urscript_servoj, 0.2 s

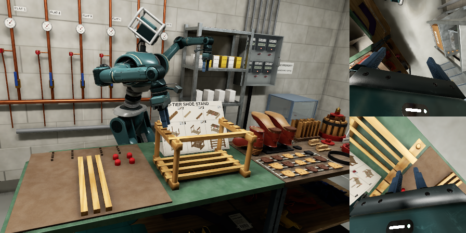R joints 78 84 -68 76 -90 85 -16, 445 -596 267, 27 3 -96, 12 -99 1, 31. L joints -18 126 35 103 126 -93 31, 390 335 417, 0 0 -100, 0 100 0, 110. Torso joints 446. Base. Camera 771 -1481 578, -30 91 -28, 94 33 7
servoj([1.3686, 1.4695, -1.1914, 1.3202, -1.5667, 1.4772, -0.2772]) # right
rq_move(183) # right
servoj([-0.3128, 2.1979, 0.6038, 1.8024, 2.1975, -1.6214, 0.5379]) # left
rq_move(0) # left
set_torso([0.446])
set_base([0.000, 0.000, 0.0000])

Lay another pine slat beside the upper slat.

servoj([1.3060, 1.5828, -1.2211, 1.3694, -1.5460, 1.4313, -0.1867]) # right
